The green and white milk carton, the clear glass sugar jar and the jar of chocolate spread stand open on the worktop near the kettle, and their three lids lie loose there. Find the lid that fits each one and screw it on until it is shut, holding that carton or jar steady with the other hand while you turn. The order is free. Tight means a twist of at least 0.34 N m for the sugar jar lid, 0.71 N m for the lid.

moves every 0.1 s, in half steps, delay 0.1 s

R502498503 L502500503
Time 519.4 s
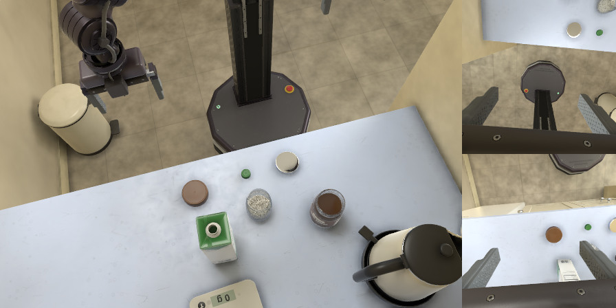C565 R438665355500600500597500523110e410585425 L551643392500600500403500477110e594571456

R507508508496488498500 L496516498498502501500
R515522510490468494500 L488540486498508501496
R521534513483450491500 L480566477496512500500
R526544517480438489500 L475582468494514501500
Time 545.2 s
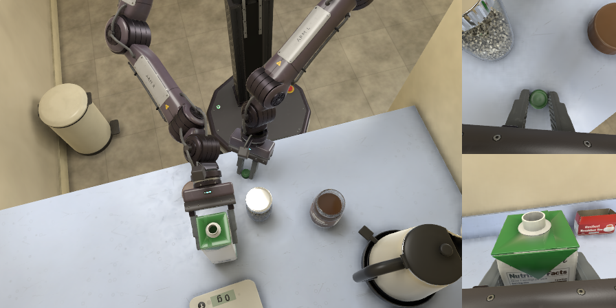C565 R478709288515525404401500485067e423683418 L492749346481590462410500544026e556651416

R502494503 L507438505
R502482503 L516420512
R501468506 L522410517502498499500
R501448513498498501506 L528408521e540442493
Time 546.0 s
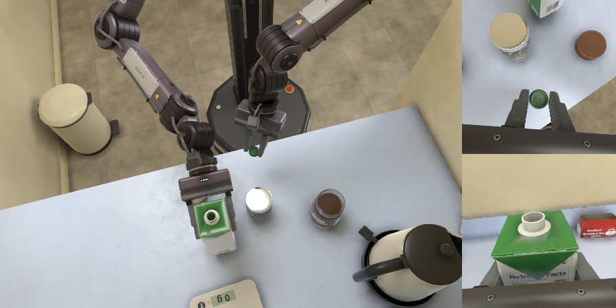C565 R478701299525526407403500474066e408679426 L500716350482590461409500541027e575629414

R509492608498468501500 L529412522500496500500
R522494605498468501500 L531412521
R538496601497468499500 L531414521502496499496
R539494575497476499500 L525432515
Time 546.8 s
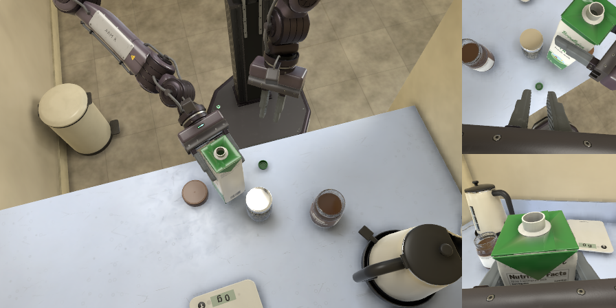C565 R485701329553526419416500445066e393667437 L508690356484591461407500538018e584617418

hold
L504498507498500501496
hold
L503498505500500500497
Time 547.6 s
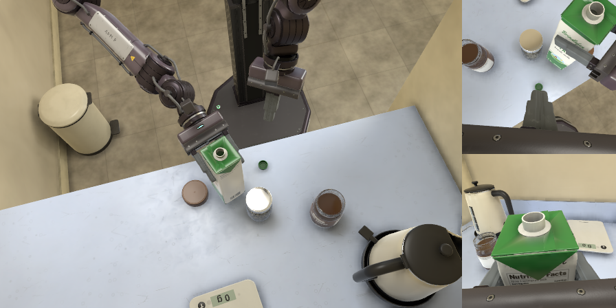C565 R485701328553526419416500445066e393667437 L508690356484591461407500538000e584617418

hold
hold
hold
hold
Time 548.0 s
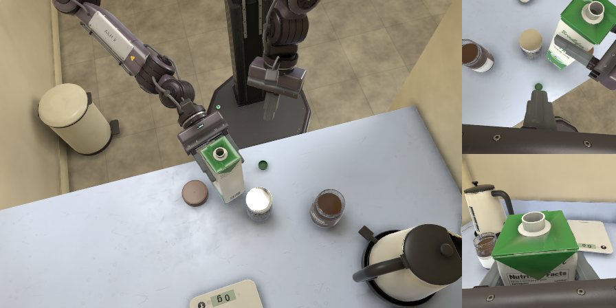C565 R485701329553526419416500445066e393667437 L508690356484591461407500538000e584617418

L513522515511500496540
L522544526523500491540
L525554532528500488540e469512490
L525554532528500488540e464494493
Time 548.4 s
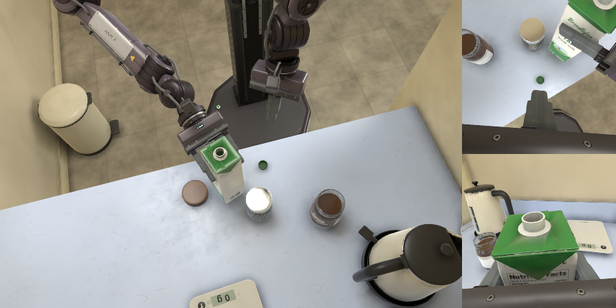C565 R485701329553526419416500445066e393667437 L510695358487594469407500538003e583619417

L527550531528500488535e458486495
R501494506 L526544529526500489500e459498494
L516526519515500494500e474506494
L506508510
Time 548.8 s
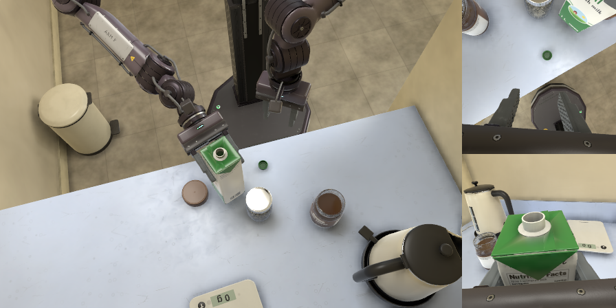C565 R485701329553526419416500445066e393667437 L516707364495599489407500538053e576618416

hold
hold
hold
hold
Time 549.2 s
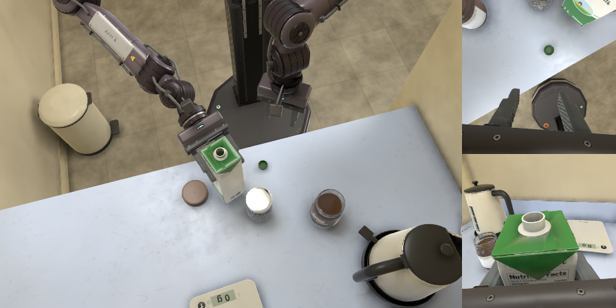C565 R485701329553526419416500445066e393667437 L516708365496600492407500538053e575618416

hold
hold
hold
L501506506493518500500
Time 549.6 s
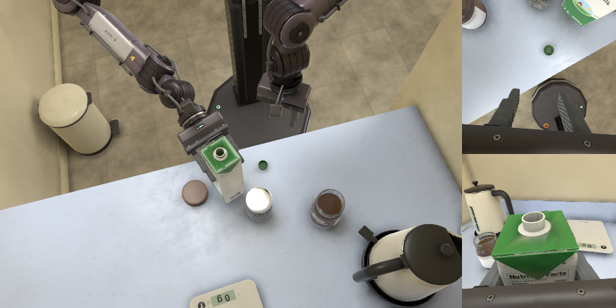C565 R485701329553526419416500445066e393667437 L516708365496600491407500538053e575618416

L500514507485538497500
L497518506478552494500
L494522506474562492500
L496524505472566488500e504490502
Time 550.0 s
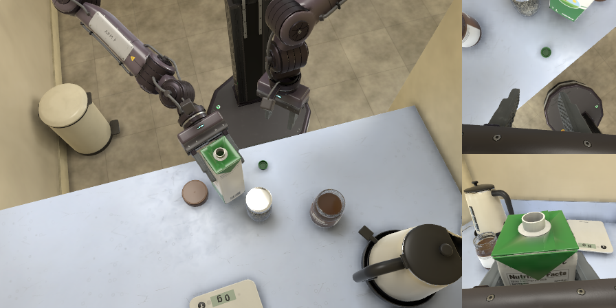C565 R485701329553526419416500445066e393667437 L515712365495598480424509564053e578617416

L496524505473564486500e499488503
L494524506472564484500e494490501
L495524507473564481500e491490501
L497522506471562478500e484488500
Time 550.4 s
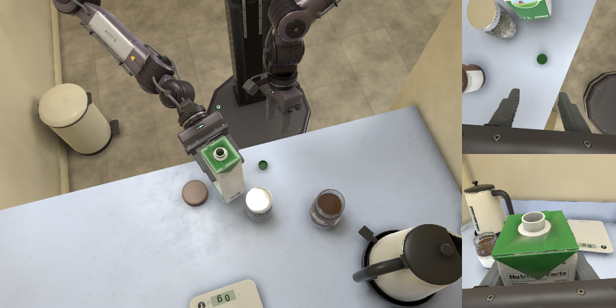C565 R485701329553526419416500445066e393667437 L514717365493594466459529587053e578615417

L496522505470560476500
L495522507471558473500
L495522507470558469500e476506495
L494522506469556467500e491528492
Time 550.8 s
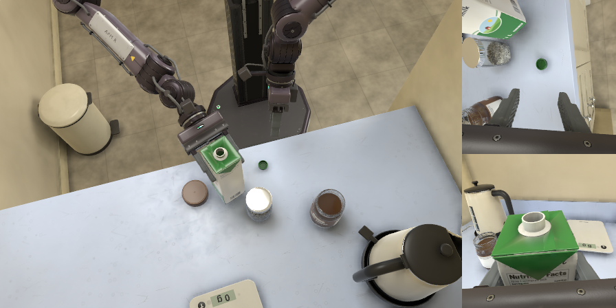C565 R485701329553526419416500445066e393667437 L512723366490585448514553583053e573613417

L497522506468554465500e504542491
L497524506469552462500e504548491
L497522506468550461500e498544492
L495520507466548457500e492542493
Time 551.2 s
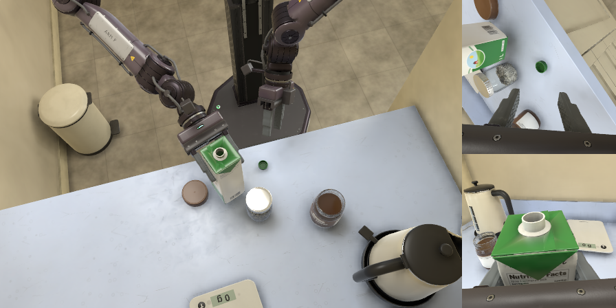C565 R485701329553526419416500445066e393667437 L511728367487574434559559554053e573622415

L493522508467548455500e487540494
L493522508468544454500e480534498
L497520506467542452500e469528495
L495520507466540450500e463528496
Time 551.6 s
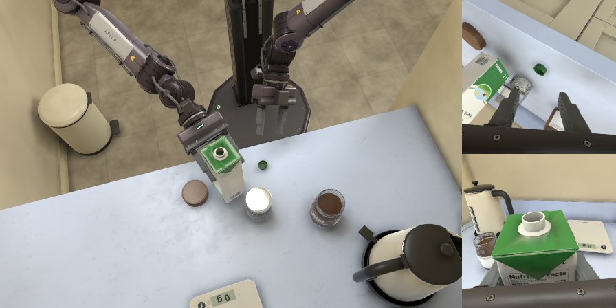C565 R485701329553526419416500445066e393667437 L509734368486561422590541515053e569629414

L495520507466536450500e460530495
L498516508471528459500e463526500
L498512508478520466500e486528499
L499506505486512476500e509528499
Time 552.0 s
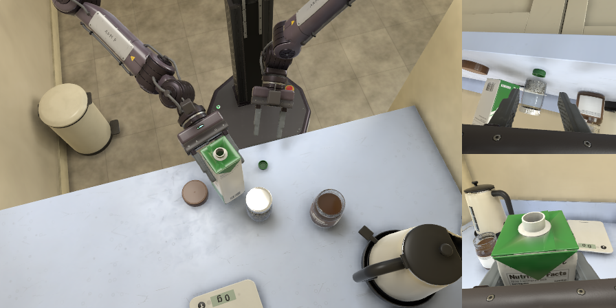C565 R485701329553526419416500445066e393667437 L508738368484547413599508486053e563635414

L504502502494506490500
hold
hold
hold
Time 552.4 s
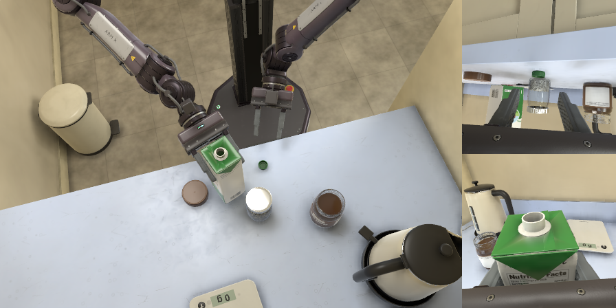C565 R485701329553526419416500445066e393667437 L508739368484545412598500481053e564637414

L496510477e513522502
L490524450e509540504
L489528442e503542505
L489526446500500500494e497542506
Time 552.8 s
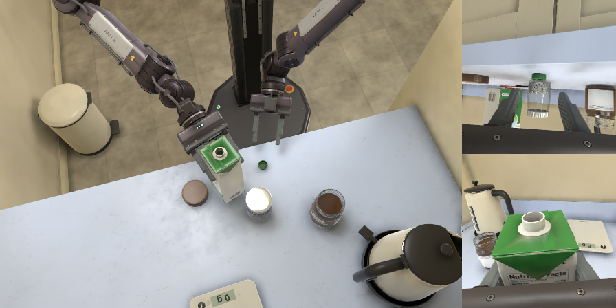C565 R485701329553526419416500445066e393667437 L507743361484545412598500482053e565643414

L493520460e497536506
L494512473e499526505
L495510480498500501494e499524505
L499508482e499522505
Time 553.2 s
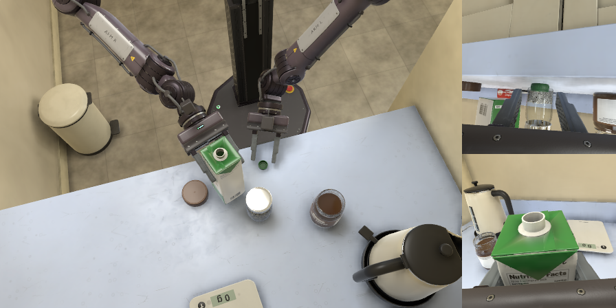C565 R485701328553526419416500445066e393667437 L505747353484545412598500482047e565648415

L499504491500502500494
hold
L501498502500500500494
hold
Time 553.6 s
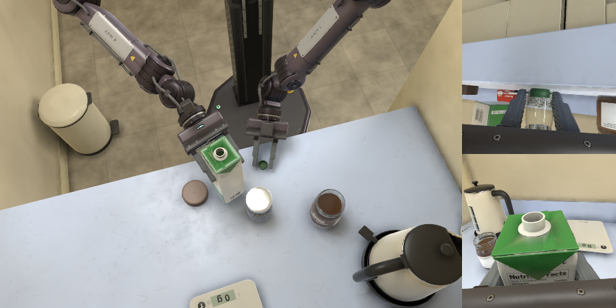C565 R485701329553526419416500445066e393667437 L504748350483544412598500481029e565651416

L502498503500500500494
hold
hold
L502492503
